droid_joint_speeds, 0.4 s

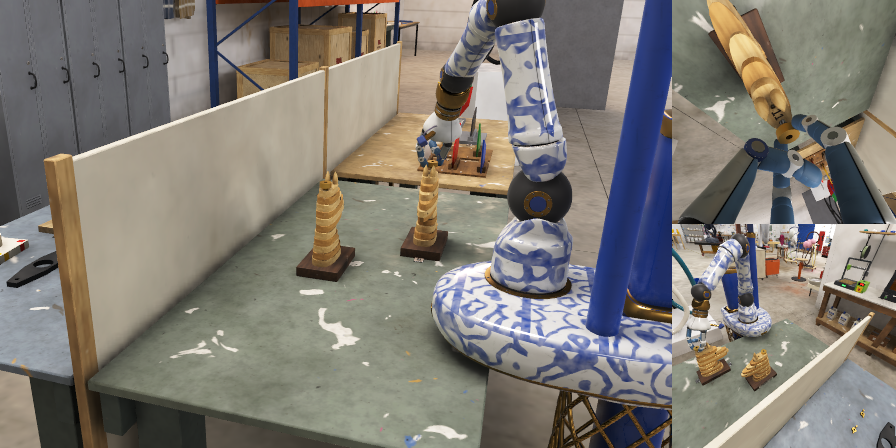R joints 3 11 -58 120 15 29 -17, 304 -394 228, 19 -39 -90, 56 -71 43, 31, tips 0 28 102, 18 9 151, -21 7 153. Torso joints 576. Base. Camera 113 1154 627, 26 -90 -35, -96 -28 3

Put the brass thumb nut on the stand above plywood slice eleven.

[0.04, 0.03, 0.04, 0.02, 0.05, -0.04, -0.05, 0.89, 0.000, 0.000, 0.000, 0.000, 0.000, 0.000, 0.000, 0.000, 0.000, 0.000, 0.000, 0.000, 0.000]
